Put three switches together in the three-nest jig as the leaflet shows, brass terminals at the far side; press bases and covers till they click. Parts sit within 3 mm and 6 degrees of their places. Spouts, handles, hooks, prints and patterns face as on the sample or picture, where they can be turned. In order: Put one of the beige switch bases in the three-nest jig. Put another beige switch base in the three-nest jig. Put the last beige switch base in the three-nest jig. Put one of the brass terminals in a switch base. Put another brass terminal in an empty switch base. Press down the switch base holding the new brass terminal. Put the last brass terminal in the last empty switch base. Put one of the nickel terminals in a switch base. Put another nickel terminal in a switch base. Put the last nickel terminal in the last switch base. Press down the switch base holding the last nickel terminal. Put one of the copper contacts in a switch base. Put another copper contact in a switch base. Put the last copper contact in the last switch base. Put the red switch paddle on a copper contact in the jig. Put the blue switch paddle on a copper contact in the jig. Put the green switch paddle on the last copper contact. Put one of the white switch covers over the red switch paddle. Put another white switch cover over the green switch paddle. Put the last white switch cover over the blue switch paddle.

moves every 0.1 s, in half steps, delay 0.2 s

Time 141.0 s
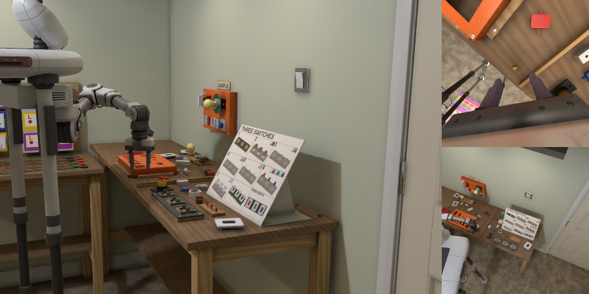C510 R421608733499600501599501486057e360534798

R498528498500492498500
R500528498500494500500
R500528500
R500528500500498500500
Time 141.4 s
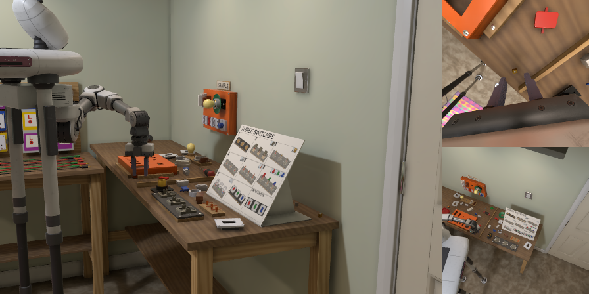C510 R420613733500600501599500490022e361536798

R500526500
R500522500
R500514500
hold
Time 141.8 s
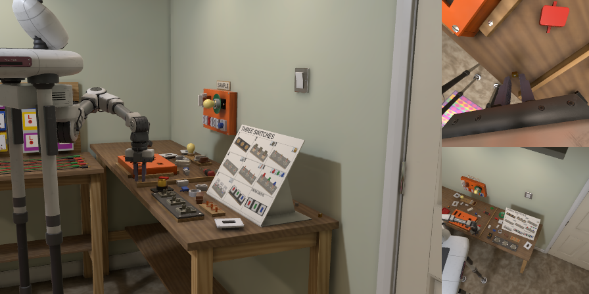C510 R421619733500600501600500491019e363539799

hold
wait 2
R500500500500500500490
hold
hold
